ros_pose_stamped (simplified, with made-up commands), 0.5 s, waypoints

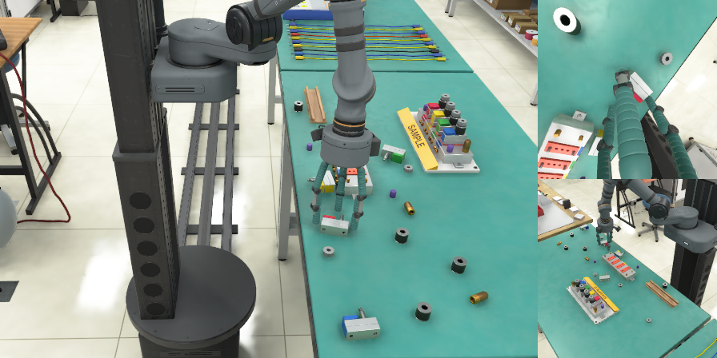R 371 -374 21, -4 -15 -99, -27 -95 15, 78. Base. Camera 156 -1263 759, 6 81 -58, 100 -5 3
pose: {position: {x: 0.3710, y: -0.3739, z: 0.0210}, orientation: {x: 0.987, y: -0.138, z: -0.011, w: 0.076}}
gripper: {position: 0.0777}
base: {forward: 0.0000, left: 0.0000, turn_left: 0.000}

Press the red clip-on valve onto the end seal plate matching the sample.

pose: {position: {x: 0.3710, y: -0.3740, z: 0.0210}, orientation: {x: 0.987, y: -0.142, z: -0.012, w: 0.076}}
gripper: {position: 0.0627}
base: {forward: 0.0000, left: 0.0001, turn_left: 0.000}
